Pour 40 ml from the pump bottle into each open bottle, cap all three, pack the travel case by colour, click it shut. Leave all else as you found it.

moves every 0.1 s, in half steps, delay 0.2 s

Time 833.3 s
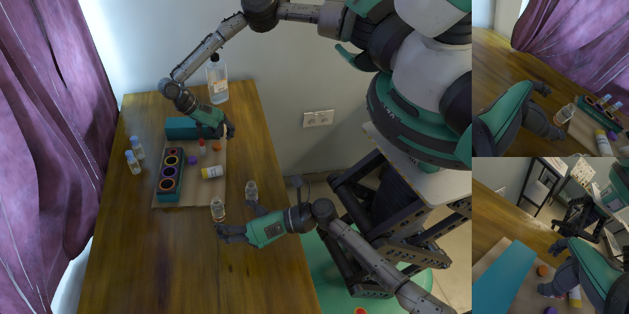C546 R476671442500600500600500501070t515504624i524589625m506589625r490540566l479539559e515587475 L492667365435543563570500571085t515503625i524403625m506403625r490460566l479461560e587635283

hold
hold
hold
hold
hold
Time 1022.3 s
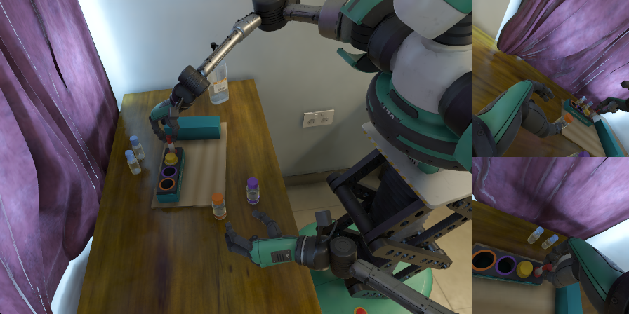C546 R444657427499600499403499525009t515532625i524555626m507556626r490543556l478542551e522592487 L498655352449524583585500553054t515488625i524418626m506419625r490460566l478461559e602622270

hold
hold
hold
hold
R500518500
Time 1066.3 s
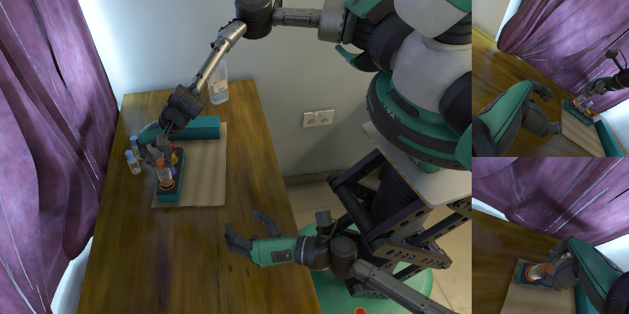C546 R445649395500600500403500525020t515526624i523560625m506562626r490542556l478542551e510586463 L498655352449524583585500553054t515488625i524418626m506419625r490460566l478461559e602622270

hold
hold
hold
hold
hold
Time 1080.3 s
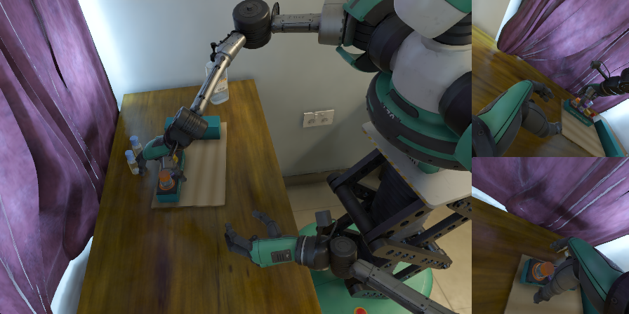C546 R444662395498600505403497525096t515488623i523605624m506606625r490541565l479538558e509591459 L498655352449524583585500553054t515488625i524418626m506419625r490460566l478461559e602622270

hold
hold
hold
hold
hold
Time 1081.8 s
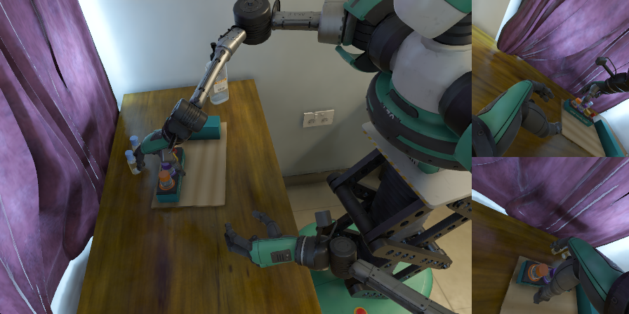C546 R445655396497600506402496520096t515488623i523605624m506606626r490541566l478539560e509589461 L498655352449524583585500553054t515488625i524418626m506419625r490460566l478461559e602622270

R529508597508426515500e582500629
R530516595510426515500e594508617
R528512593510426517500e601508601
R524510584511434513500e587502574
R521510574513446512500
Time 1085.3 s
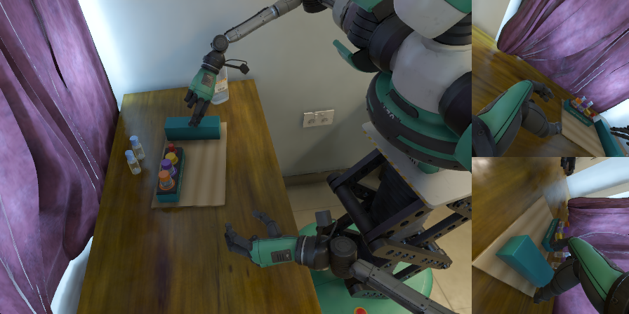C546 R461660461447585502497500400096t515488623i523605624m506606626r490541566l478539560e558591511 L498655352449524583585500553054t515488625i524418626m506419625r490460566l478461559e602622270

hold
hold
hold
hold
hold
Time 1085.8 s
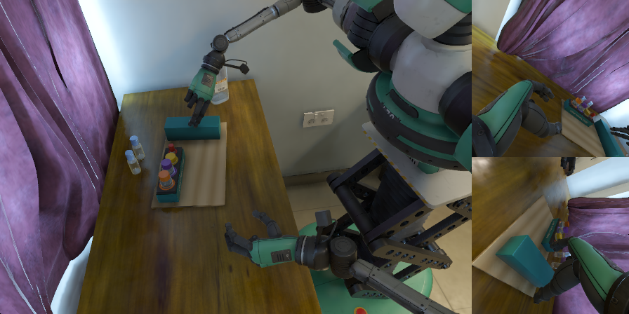C546 R461660461447585502497500400096t515488623i523605624m506606626r490541566l478539560e558591511 L498655352449524583585500553054t515488625i524418626m506419625r490460566l478461559e602622270

hold
hold
hold
hold
hold
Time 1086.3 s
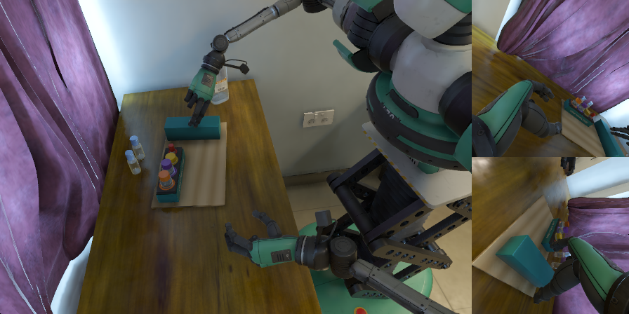C546 R461660461447585502497500400096t515488623i523605624m506606626r490541566l478539560e558591511 L498655352449524583585500553054t515488625i524418626m506419625r490460566l478461559e602622270

hold
hold
hold
hold
hold
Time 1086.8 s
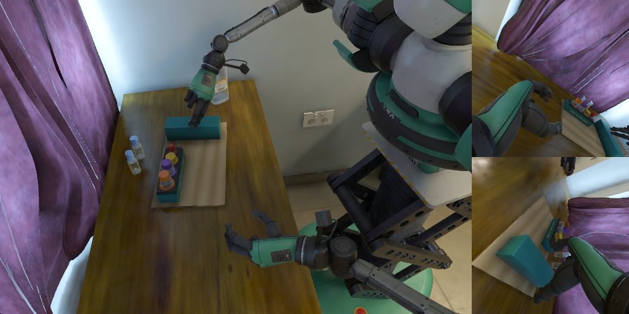C546 R461660461447585502497500400096t515488623i523605624m506606626r490541566l478539560e558591511 L498655352449524583585500553054t515488625i524418626m506419625r490460566l478461559e602622270

hold
hold
hold
hold
hold
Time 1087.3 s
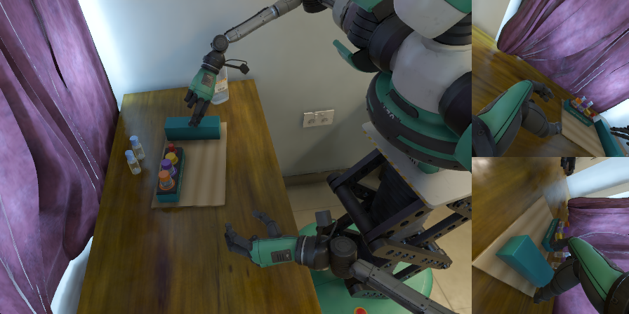C546 R461660461447585502497500400096t515488623i523605624m506606626r490541566l478539560e558591511 L498655352449524583585500553054t515488625i524418626m506419625r490460566l478461559e602622270

hold
hold
hold
hold
hold
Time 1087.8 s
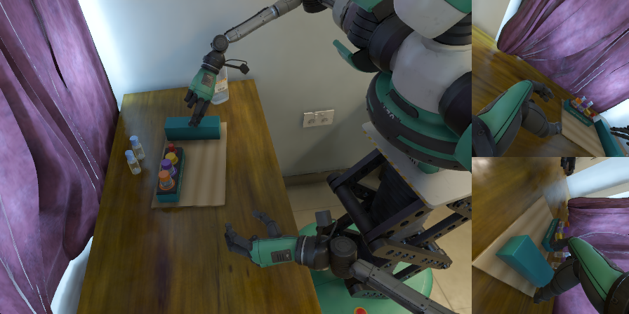C546 R461660461447585502497500400096t515488623i523605624m506606626r490541566l478539560e558591511 L498655352449524583585500553054t515488625i524418626m506419625r490460566l478461559e602622270

hold
hold
hold
hold
hold
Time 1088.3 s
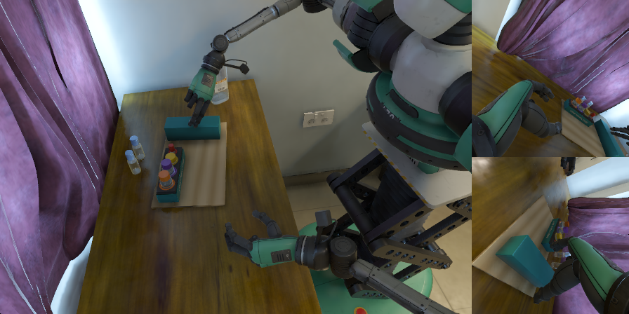C546 R461660461447585502497500400096t515488623i523605624m506606626r490541566l478539560e558591511 L498655352449524583585500553054t515488625i524418626m506419625r490460566l478461559e602622270

hold
hold
hold
hold
hold
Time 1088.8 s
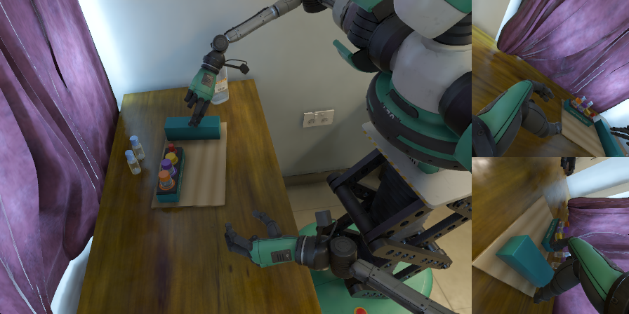C546 R461660461447585502497500400096t515488623i523605624m506606626r490541566l478539560e558591511 L498655352449524583585500553054t515488625i524418626m506419625r490460566l478461559e602622270

hold
hold
hold
hold
hold
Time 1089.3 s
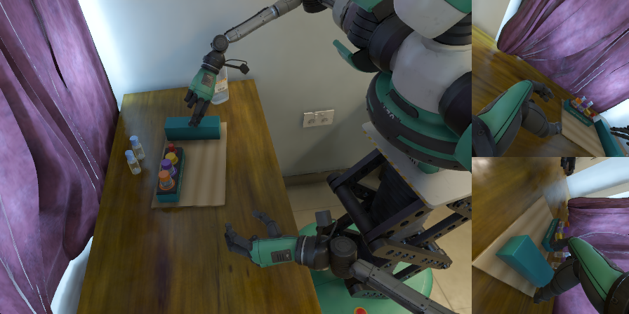C546 R461660461447585502497500400096t515488623i523605624m506606626r490541566l478539560e558591511 L498655352449524583585500553054t515488625i524418626m506419625r490460566l478461559e602622270

hold
hold
hold
hold
hold
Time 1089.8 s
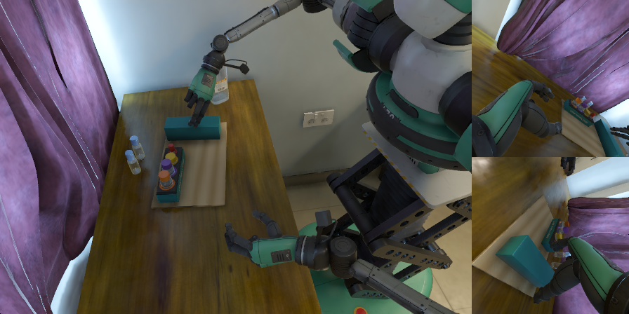C546 R461660461447585502497500400096t515488623i523605624m506606626r490541566l478539560e558591511 L498655352449524583585500553054t515488625i524418626m506419625r490460566l478461559e602622270

hold
hold
hold
hold
hold
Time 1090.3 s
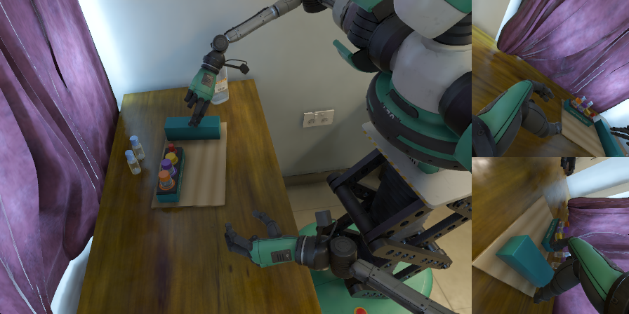C546 R461660461447585502497500400096t515488623i523605624m506606626r490541566l478539560e558591511 L498655352449524583585500553054t515488625i524418626m506419625r490460566l478461559e602622270

hold
hold
hold
hold
hold
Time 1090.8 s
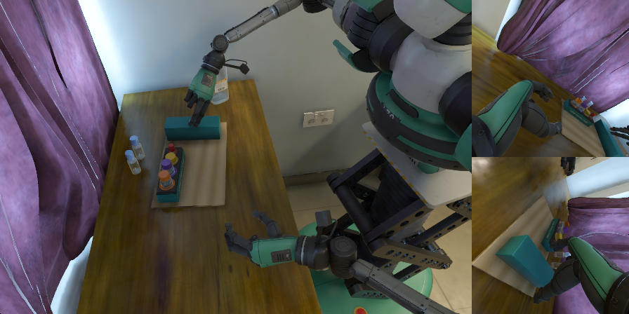C546 R461660461447585502497500400096t515488623i523605624m506606626r490541566l478539560e558591511 L498655352449524583585500553054t515488625i524418626m506419625r490460566l478461559e602622270

hold
hold
hold
hold
hold
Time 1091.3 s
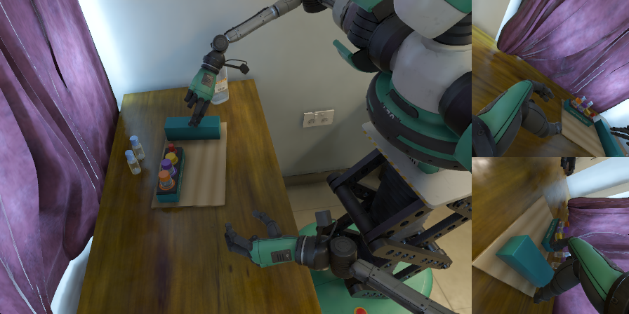C546 R461660461447585502497500400096t515488623i523605624m506606626r490541566l478539560e558591511 L498655352449524583585500553054t515488625i524418626m506419625r490460566l478461559e602622270

hold
hold
hold
hold
hold
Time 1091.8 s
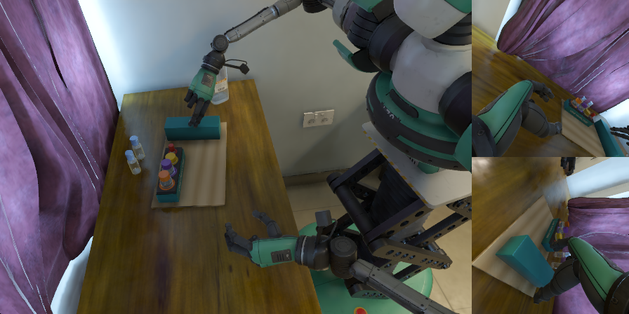C546 R461660461447585502497500400096t515488623i523605624m506606626r490541566l478539560e558591511 L498655352449524583585500553054t515488625i524418626m506419625r490460566l478461559e602622270

hold
hold
hold
R493514496t500508501i500492501m500496499
R488532492t500510501i500491501m500491499
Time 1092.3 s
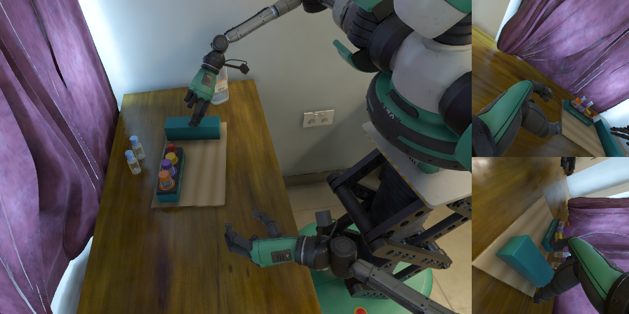C546 R461660461447585502497500400096t515488623i523605624m506606626r490541566l478539560e558591511 L498655352449524583585500553054t515488625i524418626m506419625r490460566l478461559e602622270

R485542494i500492501m500488500
R486544498t500506500i500495500m500494500
R487538501i500498500
R492528500t500510501i500495500m500497500r500500499l500500499
R496514499t500501500i500499500m500498500r500499500l501500500
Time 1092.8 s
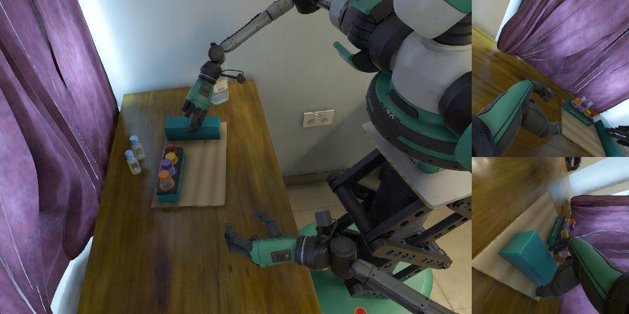C546 R457670460447585501497500400081t515499624i523594625m506595625r490541566l478539560e552590509 L498655352449524583585500553054t515488625i524418626m506419625r490460566l478461559e602622270

hold
Rr500500501
Rt500498500
hold
hold
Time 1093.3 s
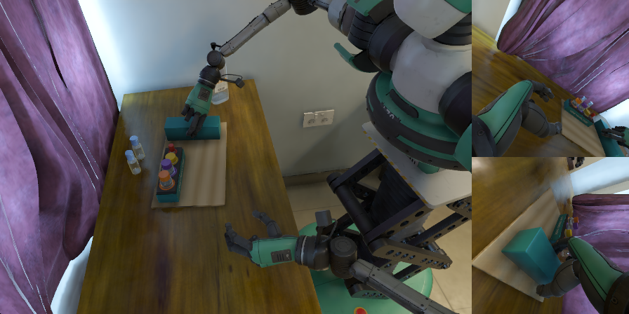C546 R456672460447585502497500400077t515501624i523593625m506593625r490540566l479539560e549590507 L498655352449524583585500553054t515488625i524418626m506419625r490460566l478461559e602622270

R500500500
hold
hold
hold
hold
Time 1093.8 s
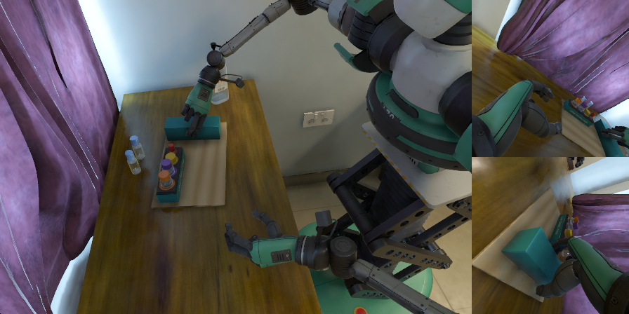C546 R456672460447585501497500400078t515500624i523593625m506593625r490540566l479539560e549590507 L498655352449524583585500553054t515488625i524418626m506419625r490460566l478461559e602622270

hold
Rt500506500i500495500m500495500
hold
Ri500495500m500495500
Rt500505500i500495500m500495500
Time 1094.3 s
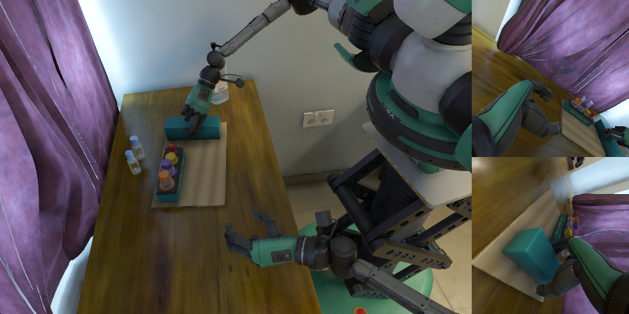C546 R456672460447585501497500400073t515503624i523590625m506591625r490540566l479539560e549590507 L498655352449524583585500553054t515488625i524418626m506419625r490460566l478461559e602622270

Rt500505500i500495500m500495500
Rt500505500i500495500m500495500
Rt500505500i501495500m500495500
Rt500504500i500495500m500495500
Rt500499500i500499500m500495500
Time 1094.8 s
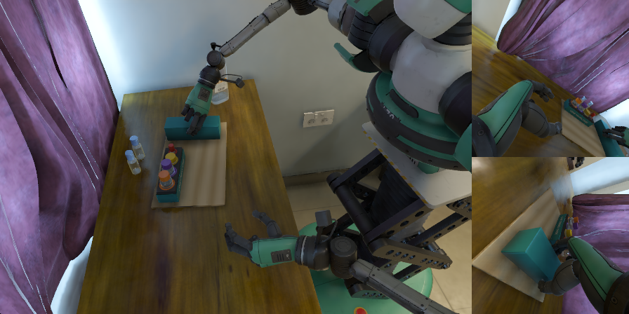C546 R456672460447585501497500400058t515510624i523583625m506583625r490540566l479539560e549590507 L498655352449524583585500553054t515488625i524418626m506419625r490460566l478461559e602622270

Rt500506500i500498500m500498500r500500499
Rt501519498i499492500m500493499r500500497l500500498
Rt502531494i499486498m500488497
Rt502532493i499484498m500486496r500500497l500500497
Rt502533493i499482497m500483496r500500497
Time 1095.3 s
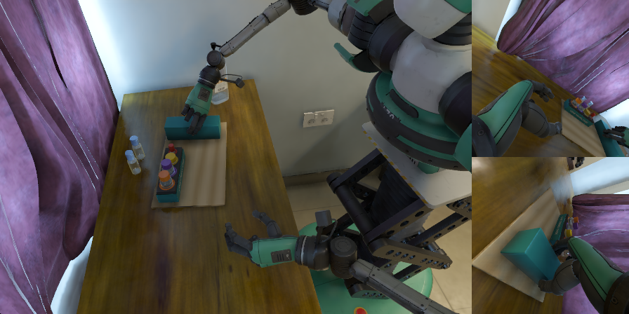C546 R456672460447585501497500400053t515513624i523581626m506581625r490540564l479539558e549590507 L498655352449524583585500553054t515488625i524418626m506419625r490460566l478461559e602622270

Rr500500497l501500498
Rr500500497l501501498
Rt503533492m499484496r500500497l501501498
hold
Rr500501497l500500498
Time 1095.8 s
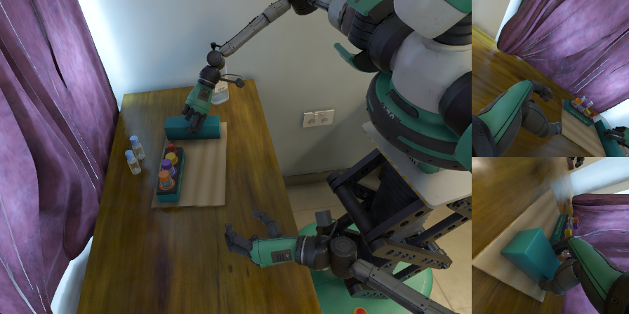C546 R456672460447585501497500400052t515513625i524580625m507580625r490540561l479540555e549590507 L498655352449524583585500553054t515488625i524418626m506419625r490460566l478461559e602622270

hold
Rl500500498
hold
Rr499501499l500501499
hold
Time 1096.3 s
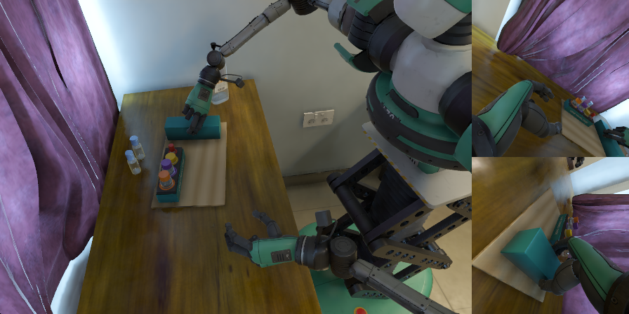C546 R456672460447585501497500400052t515513624i524580625m506580625r490541557l479540552e549590507 L498655352449524583585500553054t515488625i524418626m506419625r490460566l478461559e602622270

R500486500
R500466500500502500500r500501499l500501499
R497446489499512498500
R495438474498530493500
R490434462496542491500
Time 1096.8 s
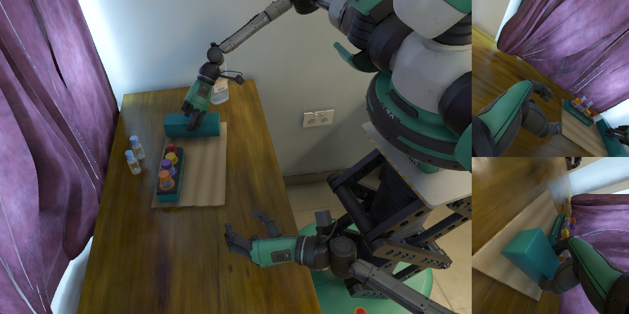C546 R456668460447585502495500400052t515513624i524580625m506580625r490542556l478542551e550590508 L498655352449524583585500553054t515488625i524418626m506419625r490460566l478461559e602622270

R488438459494548490500
R487444457494548490500
R486448454496550491500
R485456450498554491500
R483462443500556494500
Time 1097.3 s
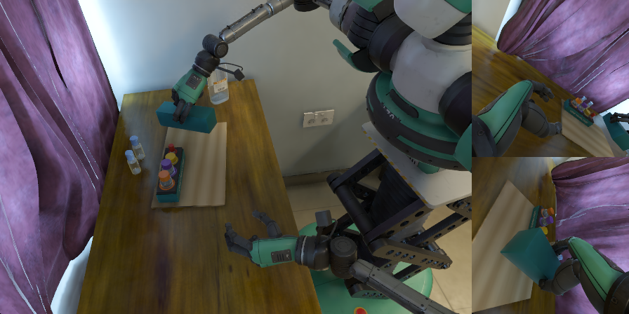C546 R454652450459590517458498409052t515513624i524580625m506580625r490542556l478542551e551589509 L498655352449524583585500553054t515488625i524418626m506419625r490460566l478461559e602622270

R480472430501562496500
R476482416504568499500
R474490408508570502500
R473496403511570505500
R475498404512568508500
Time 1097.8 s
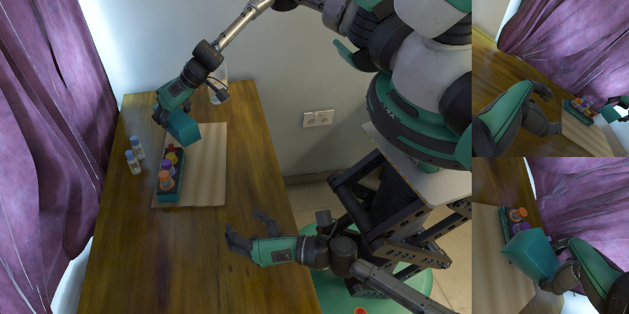C546 R450644432479591536415502447052t515513624i524580625m506580625r490542556l478542551e533583497 L498655352449524583585500553054t515488625i524418626m506419625r490460566l478461559e602622270

R478500409516564509500
R485512434513546506500
R494524463507524504500
R499522489503510503500e492506469
hold
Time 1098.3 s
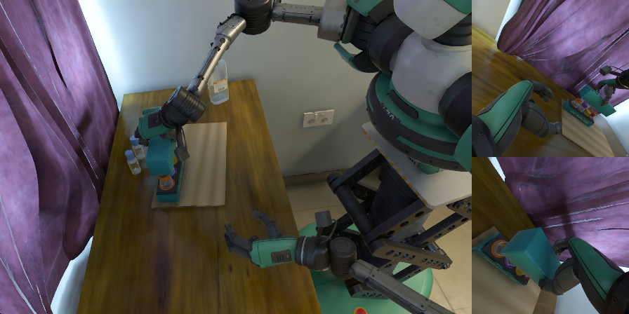C546 R445646410499585552400500497052t515513624i524580625m506580625r490542556l478542551e509582461 L498656352449524583585500553054t515488625i524418626m506419625r490460566l478461559e602622270

hold
hold
R500502500
hold
hold
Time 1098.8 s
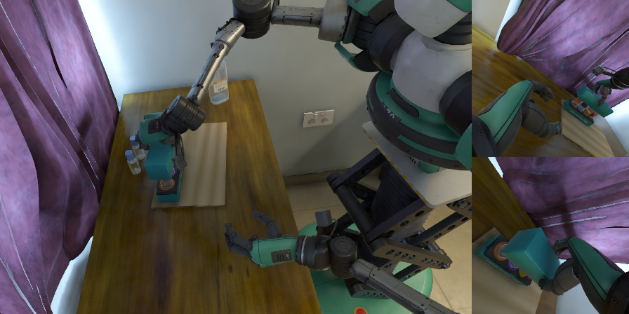C546 R445648410499585553400499500052t515513624i524580625m506580625r490542556l478542551e508583457 L498655352449524583585500553054t515488625i524418626m506419625r490460566l478461559e602622270

hold
hold
hold
hold
hold
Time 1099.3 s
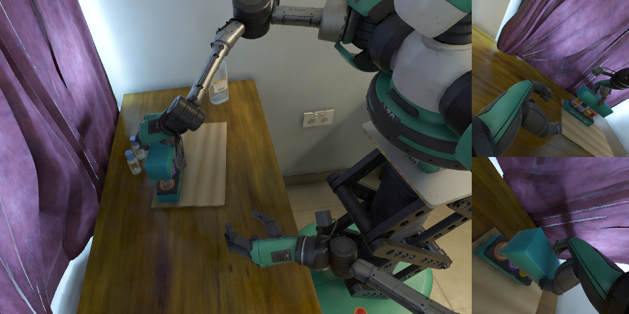C546 R445648410499585553400500500052t515513624i524580625m506580625r490542556l478542551e508583457 L498655352449524583585500553054t515488625i524418626m506419625r490460566l478461559e602622270

hold
hold
hold
hold
hold
